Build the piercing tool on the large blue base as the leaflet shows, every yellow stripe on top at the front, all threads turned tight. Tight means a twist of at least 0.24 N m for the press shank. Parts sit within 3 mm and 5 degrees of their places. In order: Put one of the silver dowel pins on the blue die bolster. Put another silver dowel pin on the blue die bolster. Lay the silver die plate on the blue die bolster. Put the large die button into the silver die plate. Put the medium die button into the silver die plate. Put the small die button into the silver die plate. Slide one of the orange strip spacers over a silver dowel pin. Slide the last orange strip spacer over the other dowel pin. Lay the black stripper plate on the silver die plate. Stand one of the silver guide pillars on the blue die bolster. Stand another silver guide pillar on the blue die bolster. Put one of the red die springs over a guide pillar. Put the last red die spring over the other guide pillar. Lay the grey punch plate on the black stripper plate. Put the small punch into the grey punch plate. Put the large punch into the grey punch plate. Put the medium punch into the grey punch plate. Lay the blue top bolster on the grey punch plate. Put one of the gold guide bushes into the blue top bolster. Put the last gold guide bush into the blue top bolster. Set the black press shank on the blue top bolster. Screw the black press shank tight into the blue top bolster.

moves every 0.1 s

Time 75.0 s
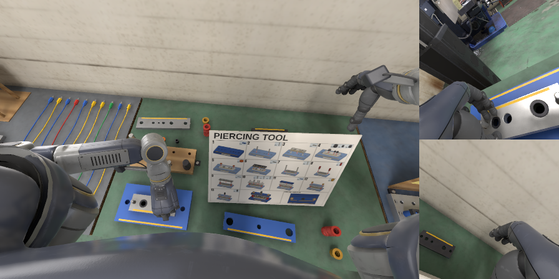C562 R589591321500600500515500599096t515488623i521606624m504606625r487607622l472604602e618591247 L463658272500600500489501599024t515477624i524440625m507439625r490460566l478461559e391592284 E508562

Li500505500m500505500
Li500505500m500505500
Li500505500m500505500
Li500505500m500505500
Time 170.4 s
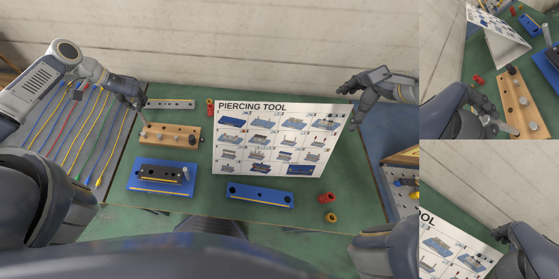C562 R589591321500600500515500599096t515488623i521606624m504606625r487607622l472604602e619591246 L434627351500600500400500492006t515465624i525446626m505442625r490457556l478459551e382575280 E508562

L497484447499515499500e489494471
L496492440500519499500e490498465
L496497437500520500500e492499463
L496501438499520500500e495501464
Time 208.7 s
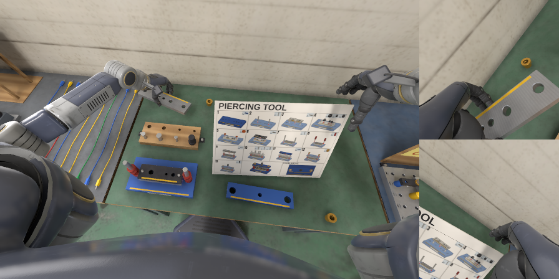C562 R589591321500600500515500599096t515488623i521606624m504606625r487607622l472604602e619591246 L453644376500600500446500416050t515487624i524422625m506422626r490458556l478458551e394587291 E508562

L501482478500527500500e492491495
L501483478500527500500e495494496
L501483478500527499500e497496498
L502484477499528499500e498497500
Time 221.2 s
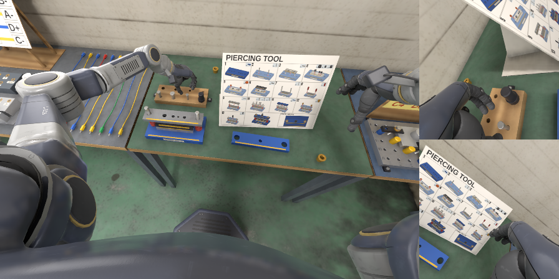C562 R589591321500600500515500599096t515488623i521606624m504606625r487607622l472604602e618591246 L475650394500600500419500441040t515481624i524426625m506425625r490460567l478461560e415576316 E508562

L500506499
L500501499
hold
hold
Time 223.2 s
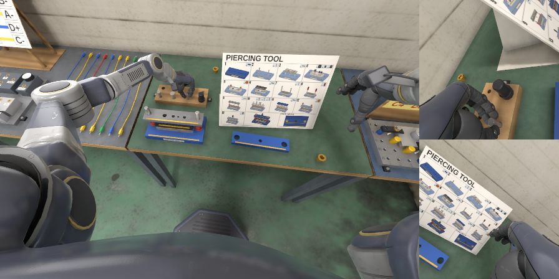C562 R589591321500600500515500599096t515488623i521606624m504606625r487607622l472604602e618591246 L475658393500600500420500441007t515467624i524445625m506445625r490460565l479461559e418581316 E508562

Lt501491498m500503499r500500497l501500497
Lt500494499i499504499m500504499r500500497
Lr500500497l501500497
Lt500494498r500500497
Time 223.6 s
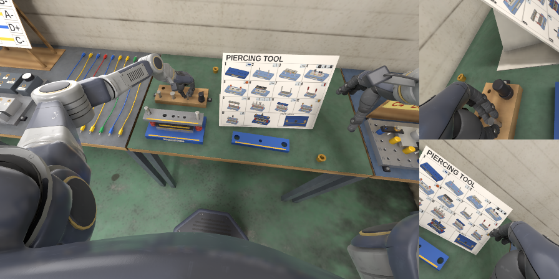C562 R589591321500600500515500599096t515488623i521606624m504606625r487607622l472604602e618591246 L475658393500600500420500441007t515466625i524445626m506445626r490460562l479461556e418581316 E508562

L500498499t500492498r500500497l500500498
L500493499r500500497l500500498
L500487499m500504498l500499498
L499478498r500499498
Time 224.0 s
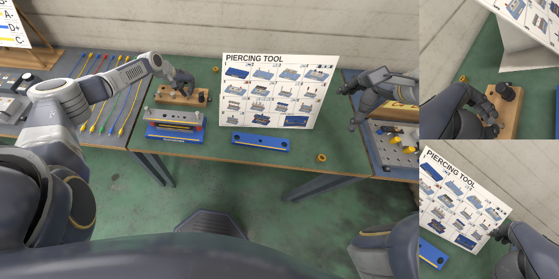C562 R589591321500600500515500599096t515488623i521606624m504606625r487607622l472604602e618591246 L476654393500600500420500441006t515466625i524444626m506445626r490460559l479460553e417580316 E508562

L499471495t500492497l500499498e490481502
L497464484e478473495
L495460471i499505498r500499499l500499499e469470488
L493463457500501500500t500491497m499505497l500499499e464470480
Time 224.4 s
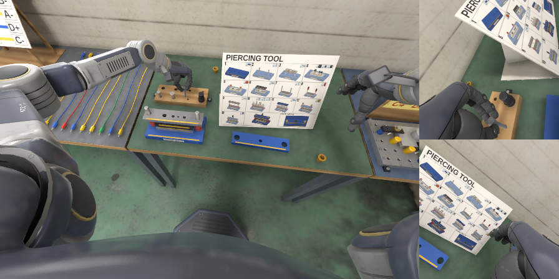C562 R589591321500600500515500599096t515488623i521606624m504606625r487607622l472604602e618591246 L474638385500600500420500441006t515466624i524445625m507445626r490459557l478459552e407568313 E508562

L492470447r499499499e464468475
L491475443r499499499l500499499
L492480445m500504498
L494490456e481482478
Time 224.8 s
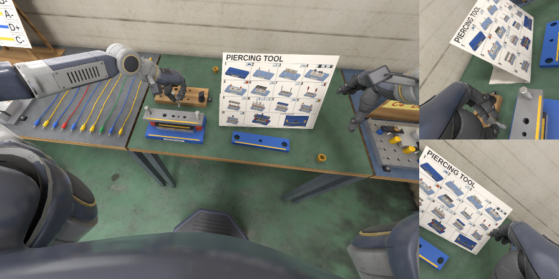C562 R589591321500600500515500599096t515488623i521606624m504606625r487607622l472604602e618591246 L470629362500600501419500441006t515466624i524445625m506446625r490458556l478458551e392555302 E508562

L496500468
L498507482
L500510493
L500507498
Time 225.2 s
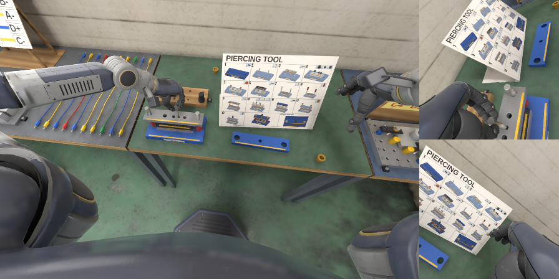C562 R589592321500600500515500599096t515488623i521606624m504606625r487607622l472604602e618592246 L470633355500600500419500441006t515466624i524445625m506445625r490458556l478458551e389554298 E508562

hold
hold
hold
L500501499
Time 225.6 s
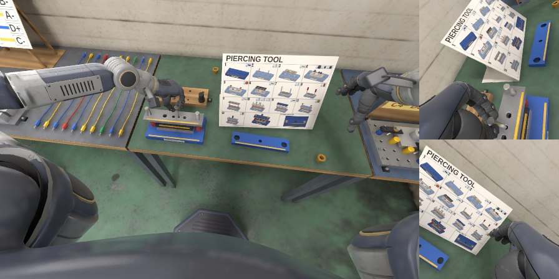C562 R589592321500600500515500599096t515488623i521606624m504606625r487607622l472604602e618592246 L470633355500600500419500441006t515466624i524445625m506445625r490458556l478458551e389555298 E508562

L500503501
L500505501
L500506500
L500504499
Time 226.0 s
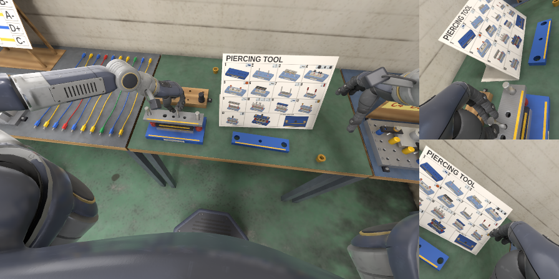C562 R589592321500600500515500599096t515488623i521606624m504606625r487607622l472604602e618592246 L470635356500600500419500441006t515466624i524445625m506445625r490458556l478458551e389557298 E508562

L500503498
hold
hold
hold
L499503499
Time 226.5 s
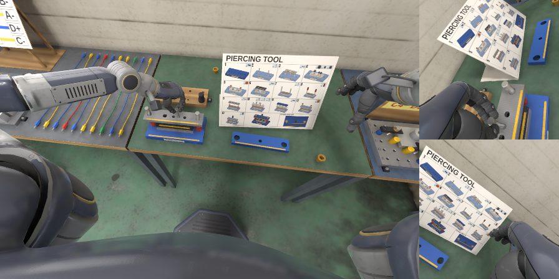C562 R589592321500600500515500599096t515488623i521606624m504606625r487607622l472604602e618592246 L470636356500600500419500441006t515466624i524445625m506445625r490458556l478458551e389557298 E508562

L499508499
L500512499e503504504
L500514499
L500513499
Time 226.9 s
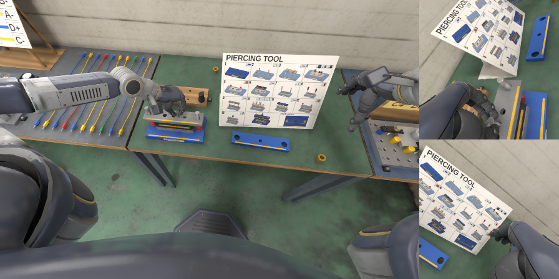C562 R589592321500600500515500599096t515488623i521606624m504606625r487607622l472604602e618591246 L469641356500600500419500441006t515466624i524445625m506445625r490458556l478458551e390559299 E508562

L500511499
L500508499
L499505499
hold
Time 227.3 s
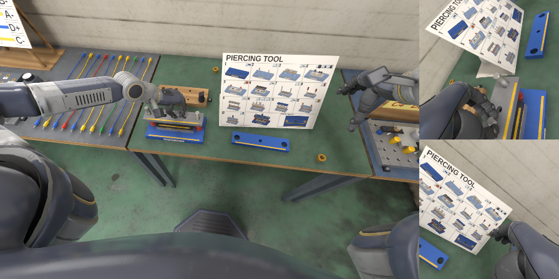C562 R589592321500600500515500599096t515488623i521606624m504606625r487607622l472604602e618591246 L470645356500600500419500441006t515466624i524445625m506445625r490458556l478458551e390562299 E508562

hold
hold
L500499499t500495499i499503499m500502499
Lt500501500i500501500m500501500
L500498499t500502500i500498500m500499500
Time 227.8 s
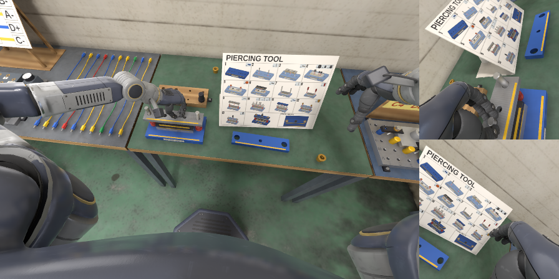C562 R589592321500600500515500599096t515488623i521606624m504606625r487607622l472604602e618591246 L470644356500600500419500441008t515467624i524444626m506445625r490458556l478458551e390562299 E508562

Lt500503500i500497500m500497500
Lt500503500i500496500m500496500
Lt500507500i500490500m500489500r500501502l500501501
Li500490500m500489500l501503503
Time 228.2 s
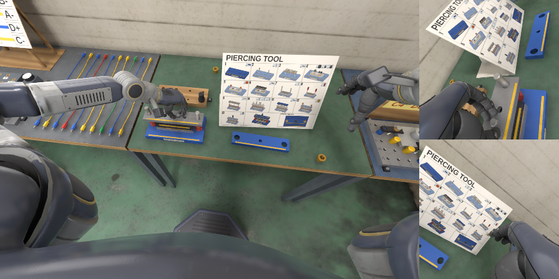C562 R589592321500600500515500599096t515488623i521606624m504606625r487607622l472604602e618591246 L470644356500600500419500441021t515473624i524437625m506437625r490459557l478459551e390561299 E508562

Lt500504500r500501506l500501504
Lt500501500r500501504l500501503
L500498499t500504500i500495500m500495500l501501506
L500492498t500510500i500490500m500490500r500500502
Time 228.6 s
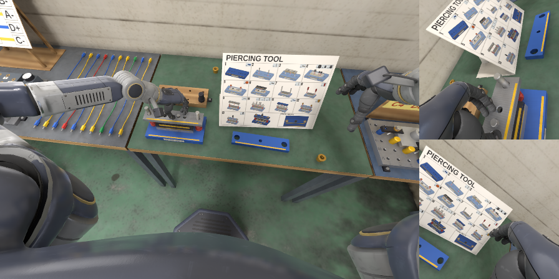C562 R589592321500600500515500599096t515488623i521606624m504606625r487607622l472604602e618591246 L470644356500600500419500441032t515477624i524430625m506429625r490460562l478461557e390561299 E508562

L499486501r500500502
L497483509r500500502
L494486519r500500502
L490496533r500500502e508510509
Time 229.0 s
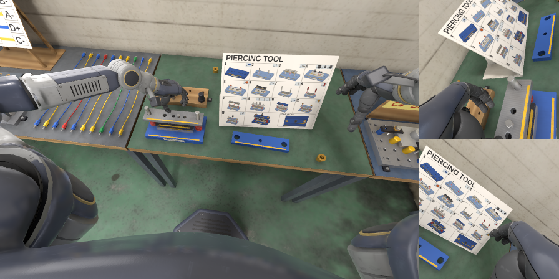C562 R589592321500600500515500599096t515488623i521606624m504606625r487607622l472604602e618591246 L468638362500600500419500441048t515485624i524422625m506422625r490460564l479461559e390560300 E508562

L487505545r500500502e514519514
L485510551e520525518
L484512552501500500500e525525521
L485514548e528522521
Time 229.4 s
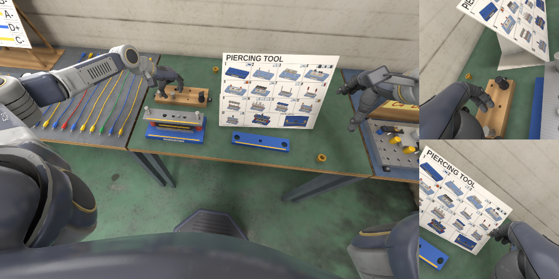C562 R589591321500600500515500599096t515488623i521606624m504606625r487607622l472604602e618591246 L461642385500600500419500441048t515485624i524422625m506422625r490460566l479461559e398569306 E508562

L488516540e530519520
L491518527
L494517515
L497514505
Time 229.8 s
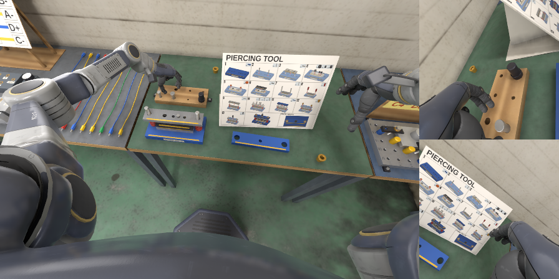C562 R589591321500600500515500599096t515488623i521606624m504606625r487607622l472604602e618591246 L458650395500600500419500441048t515485624i524422625m506422625r490460566l479461559e409577313 E508562

L499509500
L499504499
hold
L500499499
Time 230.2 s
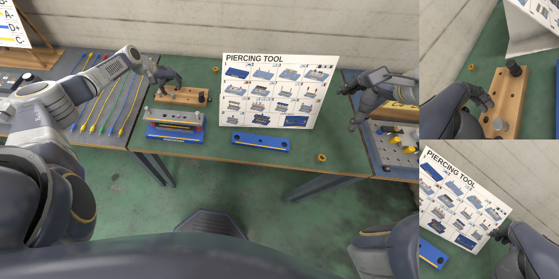C562 R589591321500600500515500599096t515488623i521606624m504606625r487607622l472604602e618591246 L458652396500600500419500441048t515485624i524422625m506422625r490460566l479461559e410579313 E508562

hold
L500501499t500495500i500505500m500505500
L499507499
L499512499500499500500t500495500i500505500m500505500
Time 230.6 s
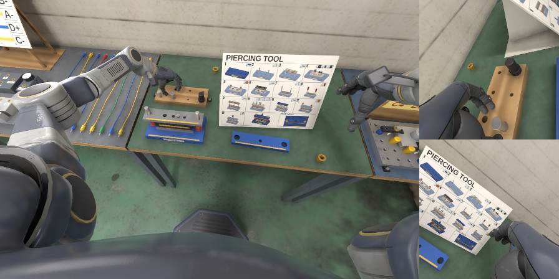C562 R589591321500600500515500599096t515488623i521606624m504606625r487607622l472604602e618591246 L458654396500600500419500441040t515481624i524426625m506426625r490460566l479461559e411579313 E508562

L499512499t500496500i500506500m500505500
L500509499t500496500i500505500m500505500
L500504499t500496500i500506500m500505500
Lt500496500i500506500m500505500
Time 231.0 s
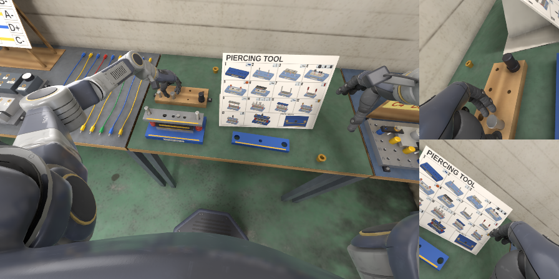C562 R589591321500600500515500599096t515488623i521606624m504606625r487607622l472604602e618591246 L458658396500600500420500441029t515477624i524433626m506432625r490460566l479461559e413582313 E508562

Lt500496500i500506500m500505500
Lt500496500i500506500m500505500
Lt500496500i500506500m500505500
Lt500496500i500506500m500505500
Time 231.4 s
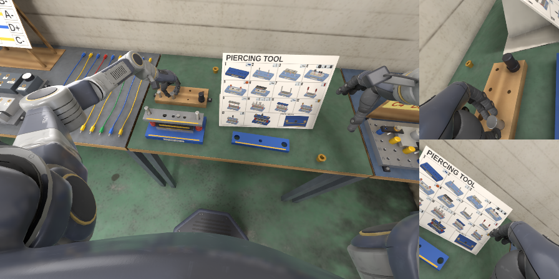C562 R589591321500600500515500599096t515488623i521606624m504606625r487607622l472604602e618591246 L458658396500600500420500441019t515472624i524440626m506438625r490460566l479461559e413582313 E508562

Lt500495500m500505500
Lt500501500i499501499m500505500
Lt500498500i499504499m500501500
Lt500493498i499506498m500502498r500500499
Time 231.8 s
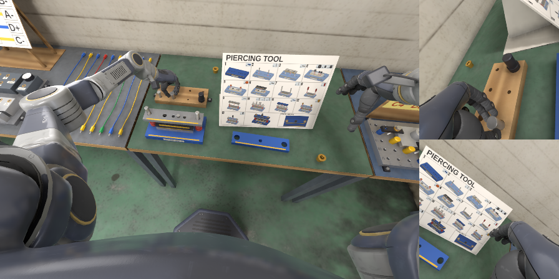C562 R589591321500600500515500599096t515488623i521606624m504606625r487607622l472604602e618591246 L458658396500600500420500441017t515473625i524441626m506441626r490460566l479461559e412582313 E508562

Lt501489497r500500497l500500498
Lm500502499l501500497
Lt501491498m500503499r500500497
Li498506498r500500497l501499497
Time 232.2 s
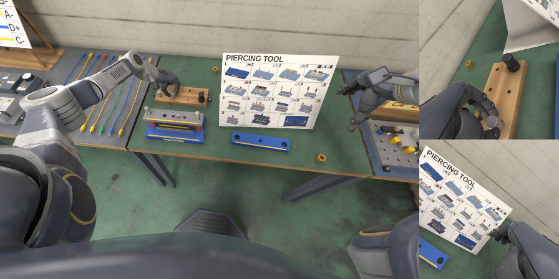C562 R589591321500600500515500599096t515488623i521606624m504606625r487607622l472604602e618591246 L458658396500600500420500441015t515471624i525441626m506441625r490460563l479461557e413582313 E508562

L500497498m500504498
L500492498r500500497l500500498
L500484499r500499497l500500498
L500475498e492483502
